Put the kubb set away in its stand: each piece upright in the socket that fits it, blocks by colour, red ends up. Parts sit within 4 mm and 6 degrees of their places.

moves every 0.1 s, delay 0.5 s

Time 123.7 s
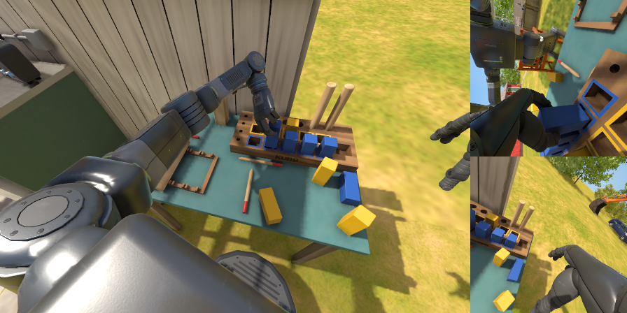C553 R591569295500600500551500586096t515488623i523606624m506606625r490540567l479539560e626559224 L530617365560578482528501596039t516482624i524427625m507427625r490457556l478458551e466575337 E531550

L499514499
L499512499
L500507499
L500502499
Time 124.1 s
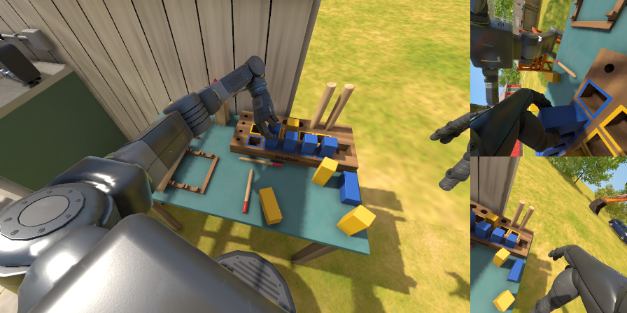C553 R591569295500600500551500586096t515488623i523606624m506606625r490540567l479539560e626559224 L530621365560578482528501596039t516482624i524427625m507427625r490457556l478458551e467576336 E531550

hold
hold
R513499489502497499500e507495472 L499499499t500489499i499506499m500505499
R527499477504493498500e511494444 L499496499t501500500i500501500m500501500
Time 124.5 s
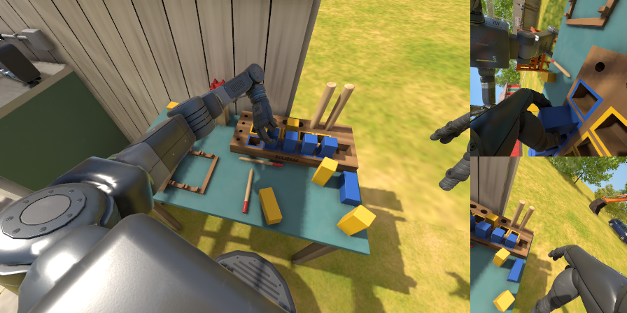C553 R591569295500600500551500586096t515488623i523606624m506606625r490540567l479539560e626559224 L530627365560578482528501596039t515482624i524427625m507427625r490457556l478458551e469578335 E531550

R538499467506491498500e509498425 L497486499t500501500i500499500m500499500
R540500465507490498500e502504422 L496473499t500501500i500498500m500498500e487491506
R541499466507490497500 L496460499500497502500t500501500i500497500m500497500e482487508
R539499468507490497500 L498455496499493505500t500502500i500497500m500497500e481487507
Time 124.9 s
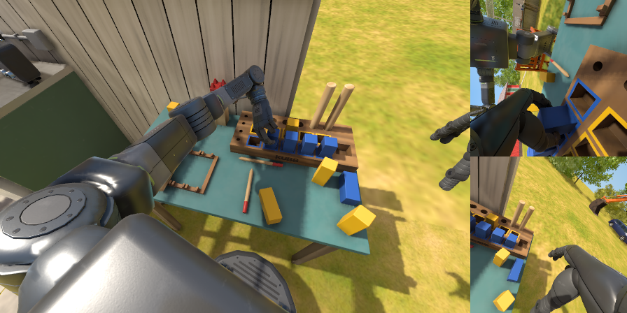C553 R591569295500600500551500586096t515488623i523606624m506606625r490540567l479539560e627558221 L530628365560578482528501596039t515482624i524427625m507427625r490457556l478458551e470578335 E531550

R534499472506491497500 L508465484498489507500t500507500i500492500m500492500r500501502l500501503
R527499477505493498500 L519478470498486509500t500505500r500502506
R515498487503496499500 L528492459497485511500r500501505l501502506
R505498496 L531497455497485511500l500501504
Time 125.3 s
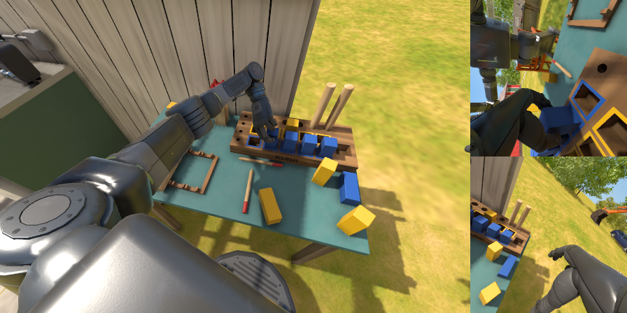C553 R607569283503600509539491592096t515488623i523606624m506606625r490540567l479539560e628558189 L529621365560578482528501596044t515484624i524425626m507425626r490457556l478458551e464575337 E531550

L533501453497485510500r500500502l500500503e501510497
L532501453497485510500r500500502l500500502
L532501453497485510500r500500502
L533501453497485510500r500500502
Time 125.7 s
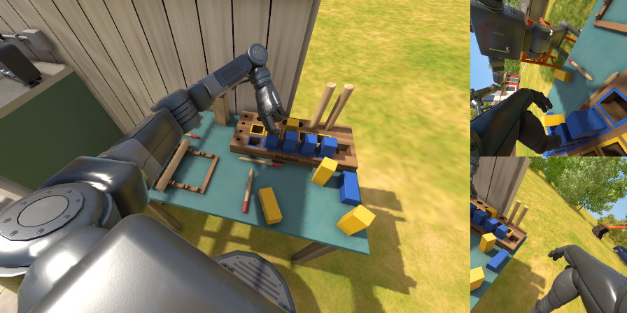C553 R620569273505599517528483594096t515488623i523606624m506606625r490540567l479539560e621552168 L534608358553584490511505599057t515490624i524418626m507418626r490459560l478459553e458576338 E531550

L532501453497485510500l501500501
L532501454497484510500r500500502e523499496
L532501454498484510500r500501501
L533500454498485510500r500501501l500501501
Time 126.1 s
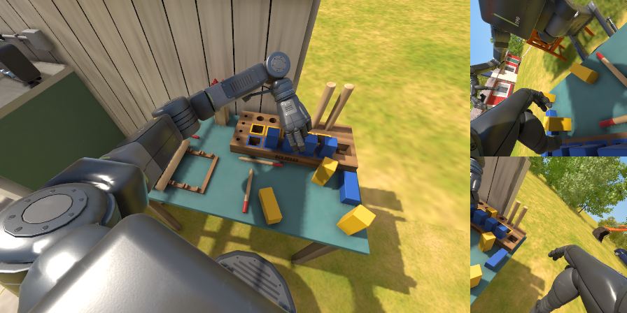C553 R621569272504598517527483595096t515488623i523606624m506606625r490540567l479539560e621552167 L547609338540592497489508599058t515490624i524417626m507417626r490459563l478460558e460579336 E531550

L533500453497485510500
L532501454497485511500
L531501455498485510500
L530501457498486509500e537491485
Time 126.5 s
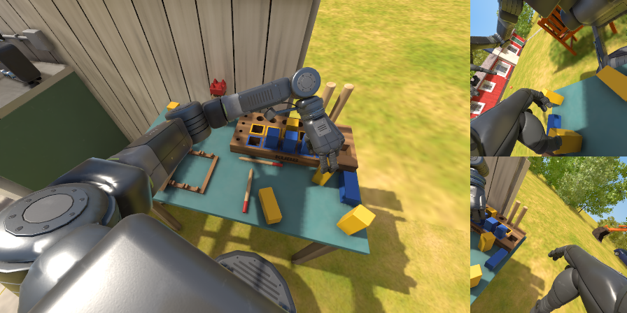C553 R621569272505598517527482595096t515488623i523606624m506606625r490540567l479539560e621552168 L560610320526597501467508594058t515490624i524417626m507417626r490459565l479460559e470579335 E531550

L524506466498488507500
L516510477499492505500
L507508488499496503500
hold
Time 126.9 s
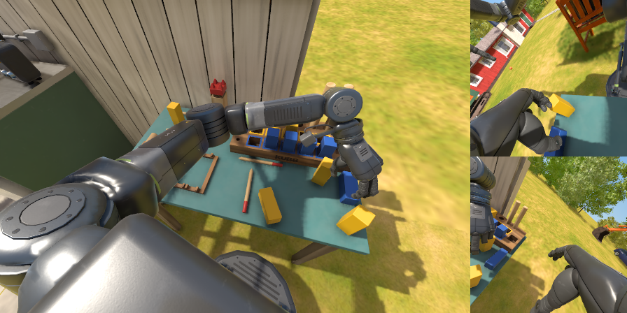C553 R621569272504598517527483595096t515488623i523606624m506606625r490540567l479539560e621552168 L574611301510599501447504584058t515490624i524417626m507417626r490460566l478461560e485578330 E531550

hold
hold
hold
hold
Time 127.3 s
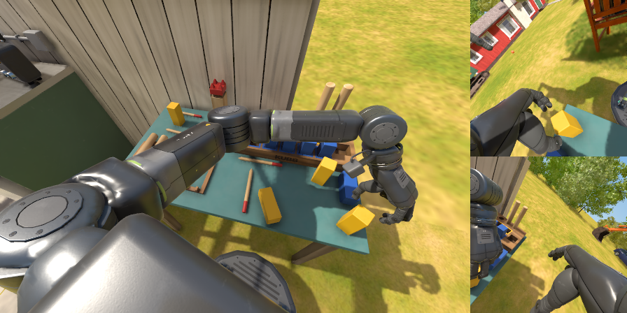C553 R620569273504598517527482595096t515488623i523606624m506606625r490540567l479539560e621552168 L582614288500600500435500576058t515490624i524417626m507417626r490460566l478461560e494577325 E531550

hold
R498499499 L498499501
hold
hold
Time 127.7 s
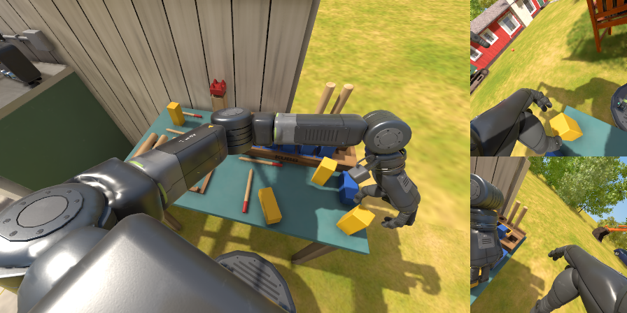C553 R620569273504598517527482595096t515488623i523606624m506606625r490540567l479539560e621552168 L583615288500600500434500575058t515490624i524417626m507417626r490460566l478461560e494577325 E531550

R498498500
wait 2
L499509500
L499519500
L499523500
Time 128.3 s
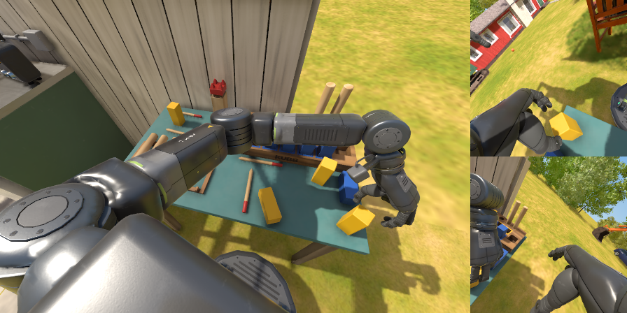C553 R620569272504598517527482595096t515488623i523606624m506606625r490540567l479539560e621552168 L582615288500600500434500575058t515490624i524417626m507417626r490460566l478461560e494577325 E531550

L499519500501500499500
L499515499
L499511499
L499506500
hold
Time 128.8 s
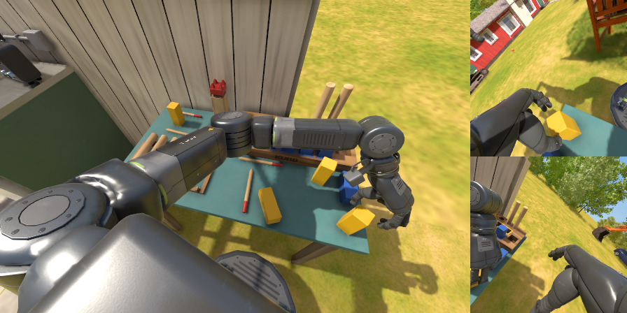C553 R620569272504598517527482595096t515488623i523606624m506606625r490540567l479539560e621552168 L582621288500600500434500575058t515490624i524417626m507417626r490460566l478461560e494580324 E531550

hold
hold
Lt500495500i500505500m500505500
hold
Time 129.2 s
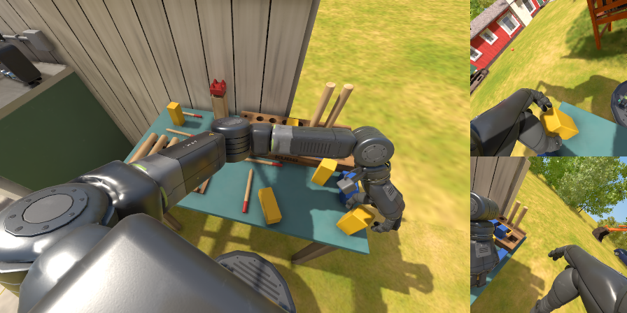C553 R620569272504598517527482595096t515488623i523606624m506606625r490540567l479539560e621552168 L583626288500600501434500575058t515490624i524417626m507417626r490460566l478461560e493583323 E531550

Lt500495500m500506500
Lt500496500i500505500m500506500
Lt500496500i500506500m500506500
Lt500496500i500506500m500506500
Lt500501500i500506500m500501500
Lt500495499i500503499m500503499
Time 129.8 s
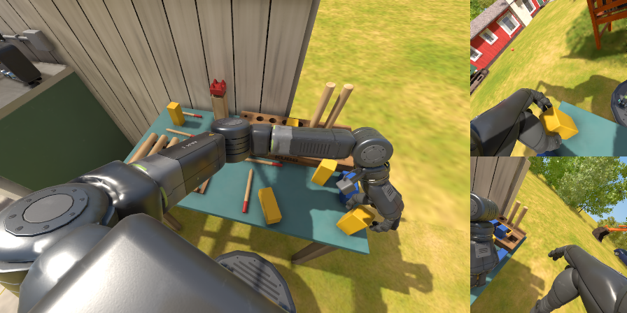C553 R620569272504598517527482595096t515488623i523606624m506606625r490540567l479539560e621552168 L583626288500600501434500575050t515486624i524421626m507421626r490460566l478461560e493583323 E531550

Lt500486498i499505499m499506498r500500498l501499498
Lt501477496i499508498m499510497r500500497
L499491500500499500500t502477496i499510498m499510497l501500497
L499478500500498500500t502477495i499512497m500512496r500500497l501500497
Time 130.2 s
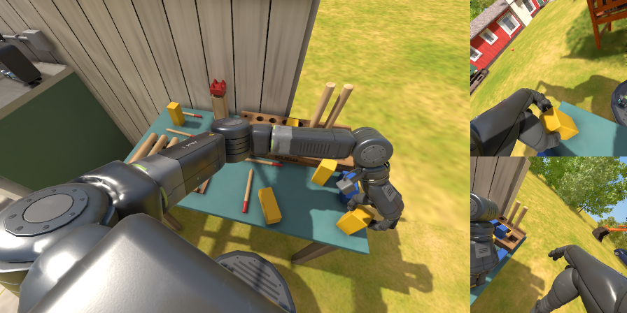C553 R620569272504598517527482595096t515488623i523606624m506606625r490540567l479539560e621552168 L583626288500600501434500575042t515484625i524426626m507427626r490460566l478461560e493583323 E531550

L499464500500494500500r500500497
L499455499500488500500l500500498e499476510
L498451500500483500500i499511498r500500497l500500498e497473512
L498449500500481500500e498472510
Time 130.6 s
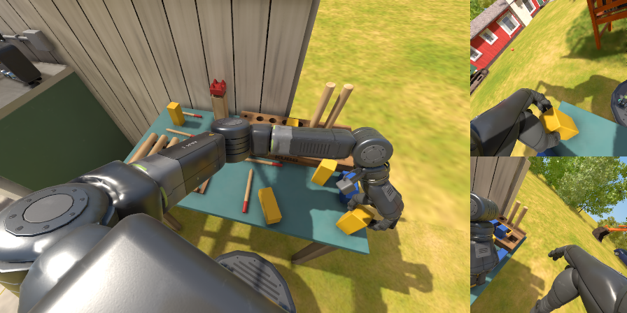C553 R620569272504598517527482595096t515488623i523606624m506606625r490540567l479539560e621552168 L582626288500600501434500575040t515482624i524427626m506427626r490460564l479460558e493583323 E531550

L497452503499480500500r500499497l500499498e497473509
L495457508500480499500
L491465515500480500500
L488471521500481500500r500499498l500499499
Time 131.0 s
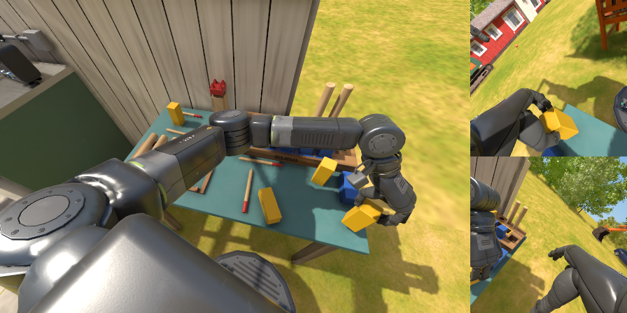C553 R620569272504598517527482595096t515488623i523606624m506606625r490540567l479539560e621552168 L582612288500600501426500567039t515482625i524428625m507427625r490460561l479461555e492574327 E531550

L485479528500480500500
L482487534500480500500
L479493539500481500500r499498499l500499499
L477497543500481500500
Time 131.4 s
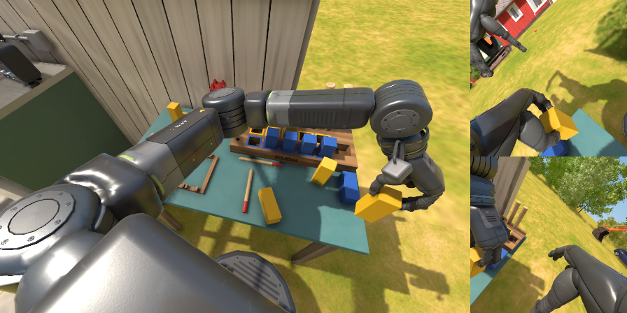C553 R620569272504598517527482595096t515488623i523606624m506606625r490540567l479539560e621552168 L581594290501600501410500544039t515482624i524427625m507427625r490459558l479460553e490564331 E531550

L476499544500481500500
L476499545500480500500
L476499545500481500500e471497507
L476500545500481500500e473496506
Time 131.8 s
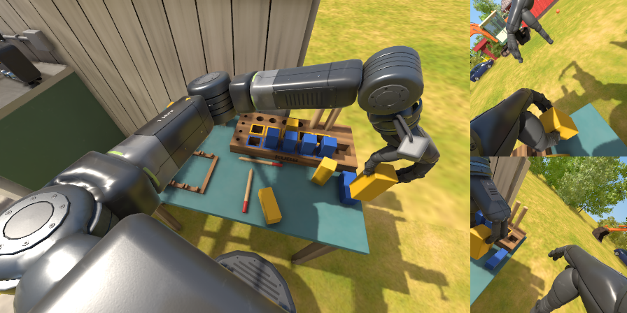C553 R620569272504598517527482595096t515488623i523606624m506606625r490540567l479539560e621552168 L575586303500600501401500517039t515482624i524427625m507427625r490458556l478459552e480561336 E531550

L476499545500481500500
L477500545500480500500
L477499545500480500500
L476500545500481500500
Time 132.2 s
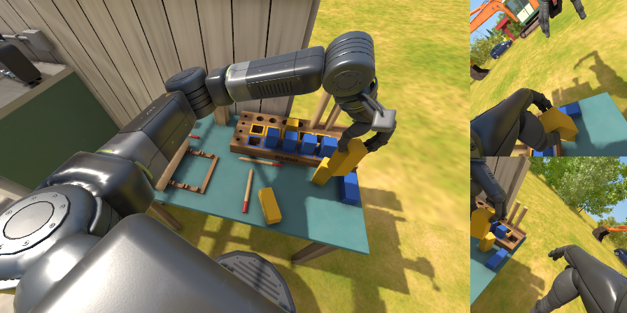C553 R620569272504598517527482595096t515488623i523606624m506606625r490540567l479539560e621552168 L566586321500600500401500489039t515482624i524427625m507427625r490457556l478458551e468561340 E531550

L476499545500481500500
L476499545500480500500
L476499545501480500500e487496500
L476500544501481500500e489494500
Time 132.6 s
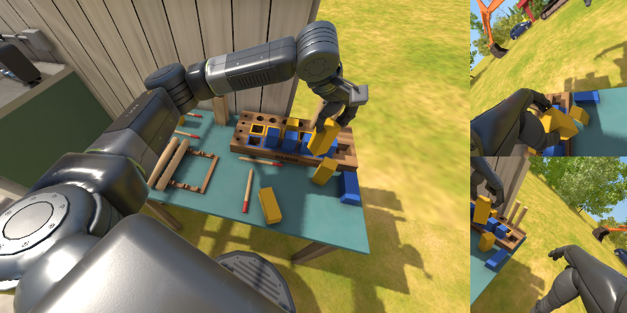C553 R620569272504598517527482595096t515488623i523606624m506606625r490540567l479539560e621552167 L557586340500600500408500462039t515482624i524427625m507427625r490457556l478458551e458560341 E531550

L477501542500481500500
L479505539500480500500
L481511535500480500500
L484518529500481501500
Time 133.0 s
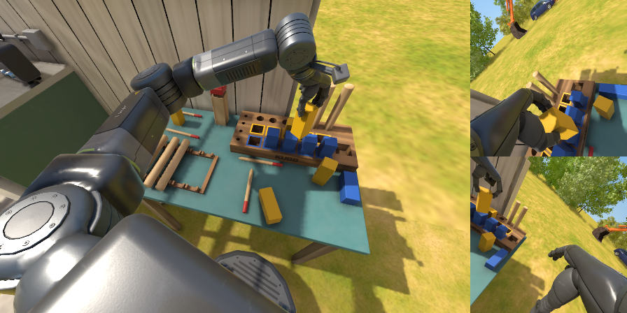C553 R620569272504598517527482595096t515488623i523606624m506606625r490540567l479539560e621551167 L548587359501600499422500437039t515482624i524427625m507427625r490457556l478458551e451559341 E531550

L489527519500481500500
L494536509501481500500
L497540503501484500500
L499536500501489500500e506514498
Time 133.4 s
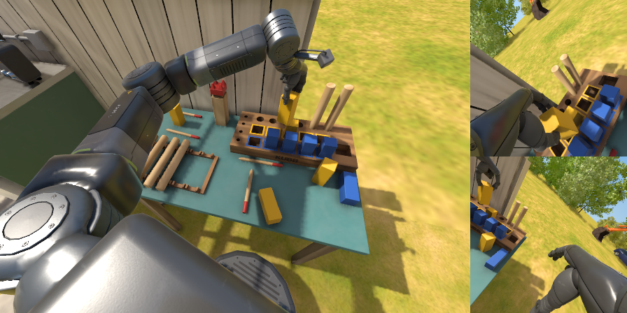C553 R621569272504598517527482595096t515488623i523606624m506606625r490540567l479539560e621552167 L539589376501600500442500418039t515482624i524427625m507427625r490457556l478458551e449560341 E531550

L500526499500494500500
L499512499
hold
hold
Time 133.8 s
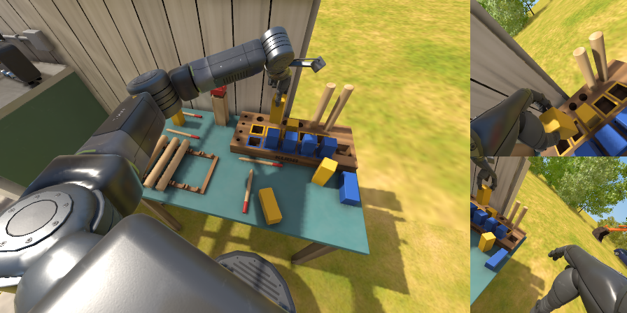C553 R621569272505598517527483595096t515488623i523606624m506606625r490540567l479539560e621552167 L536602383500600500467500406039t515482624i524427625m507427625r490457556l478458551e451566341 E531550

hold
L499501501
L500504501500500501500
L499506501
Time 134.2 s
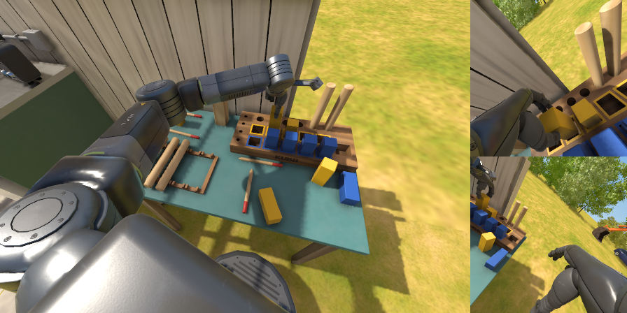C553 R620569272504598517527483595096t515488623i523606624m506606625r490540567l479539560e621552167 L536611383500600500474500403039t515482624i524427625m507427625r490457556l478458551e452568340 E531550

L499506500
L499506499
L499505499
L499507499
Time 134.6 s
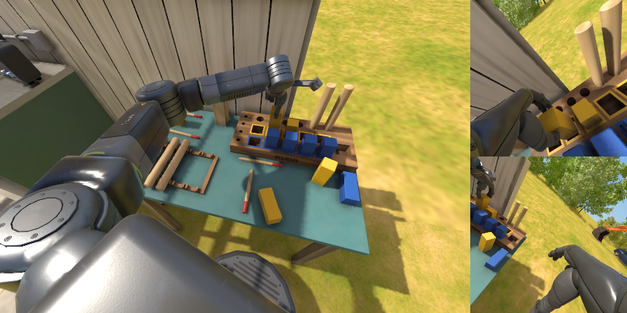C553 R621569272505598517527482595096t515488623i523606624m506606625r490540567l479539560e621552167 L536612384500600500474500403039t515482624i524427625m507427625r490457556l478458551e452569340 E531550

L498510500
L499513500
L499514500
L499514499
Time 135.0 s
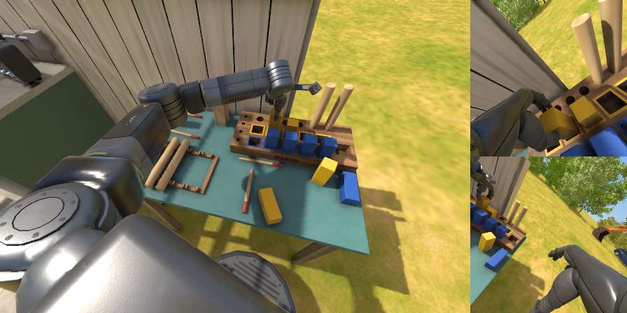C553 R620569272504598517527483595096t515488623i523606624m506606625r490540567l479539560e621552167 L536615384499600500474499404039t515482624i524427625m507427625r490457556l478458551e453570340 E531550

L498513499
hold
L499501500
hold
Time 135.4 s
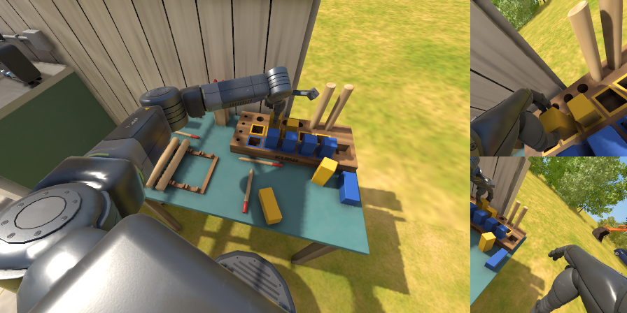C553 R620569272504598517527482595096t515488623i523606624m506606625r490540567l479539560e621552167 L536620384499600500474499403039t515482624i524427625m507427625r490457556l478458551e453573339 E531550

hold
hold
Lt501488498i499506499m500506499
L499496500t499500500i500501500m500501500
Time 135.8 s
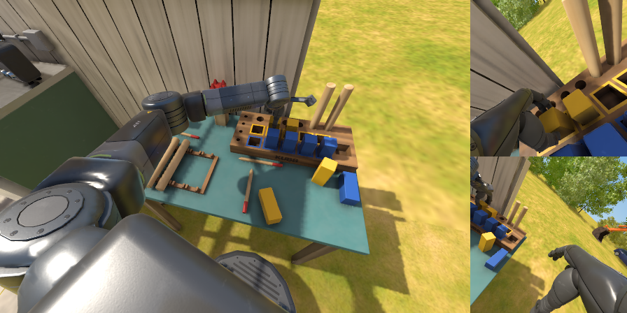C553 R620569272504598517527482595096t515488623i523606624m506606625r490540567l479539560e621552167 L536624384499600500474499403039t515482624i524427625m507427625r490457556l478458551e453574339 E531550

L499486500t500501500i500499500m500499500
L498475498499500499500t500501500i500498500m500498500
L495471488497504497500t500501500i500497500m500498500e486488503
L492476476495508495500t500502500i500496500m500496500r500501501l500500501e476490502
L489485467493512493500t500507500i500491500m500491500r500502504l501502503
L488495463491514492500t500505500i500493500r500501503l501503504
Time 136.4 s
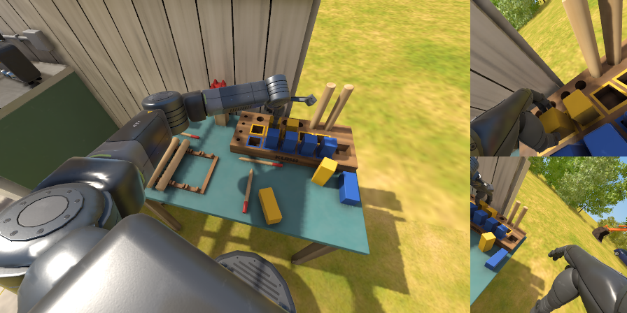C553 R620569272504598517527483595096t515488623i523606624m506606625r490540567l479539560e621552167 L536622384499600500474499403042t515484625i524427626m507426626r490457556l478458551e453574339 E531550

L488500461490515491500r500501506l500501503
L489500460490515491500l500500502
L489500460490514491500r500500503l500500502
L488501461490514491500r500500502
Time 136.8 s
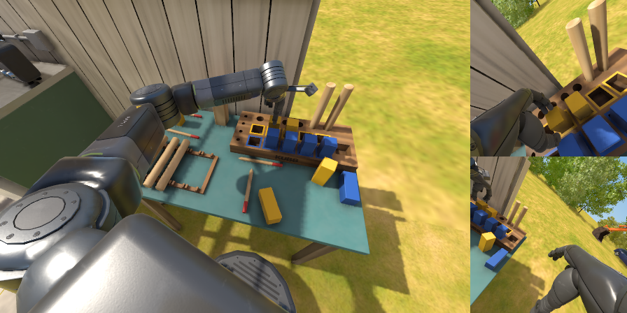C553 R620569272504598517527482595096t515488623i523606624m506606625r490540567l479539560e621552167 L534613375505600493464496407050t515487625i524421626m507421626r490458557l478458552e444570339 E531550

L488501462490515491500r500500502l501500502e471501490
L489501461490515491500r500500502
L490500461490514491500r500500502l501500502
L490501461490514491500
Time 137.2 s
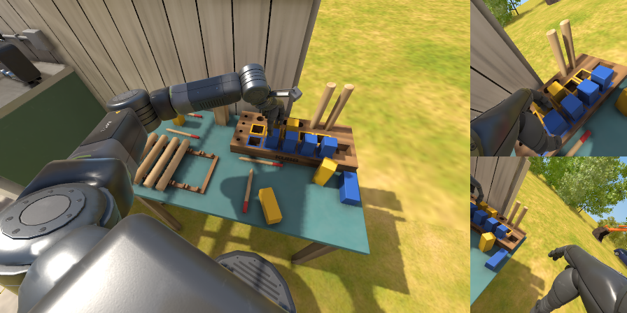C553 R620569272504598517527482595096t515488623i523606624m506606625r490540567l479539560e621552167 L530613358514597478445489417058t515490625i524417626m507416626r490459563l478460556e431573336 E531550

L490502463490515491500r500501501
L490504464490515491500l500501501
L491507468490514491500
L492512472490514491500
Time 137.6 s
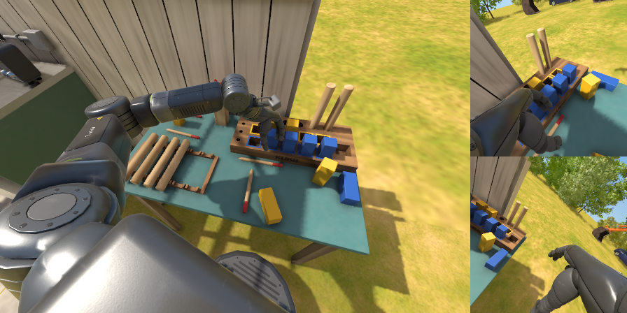C553 R621569272504598517527482595096t515488623i523606624m506606625r490540567l479539560e621552167 L526613342520590462428487432058t515490625i524417626m507416626r490459565l479460558e420574332 E531550

L494519479491515491500
L496525485491515491500
L499532493491514491500
L500536498491513492500
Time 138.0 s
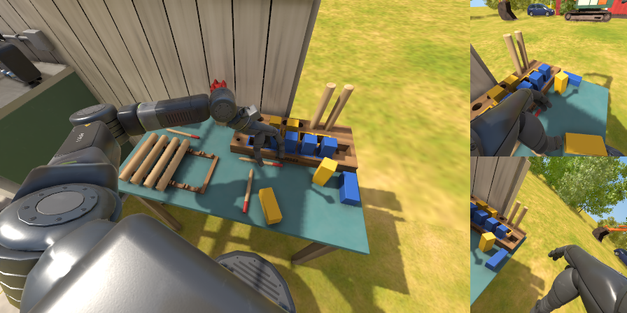C553 R621569272505598517527482595096t515488623i523606624m506606625r490540567l479539560e621552168 L522615327521581446414489450058t515490625i524417626m507416626r490460566l478461559e413576328 E531550

L501535497493511494500
L501529495496508496500
L500517496498504498500
L499506498
